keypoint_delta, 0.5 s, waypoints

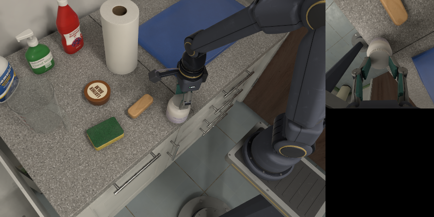R 125 674 428, 0 100 0, -22 0 98, 46. Camera 776, 9 86 50, 99 -10 0

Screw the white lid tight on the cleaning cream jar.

R502455499502502479496500523
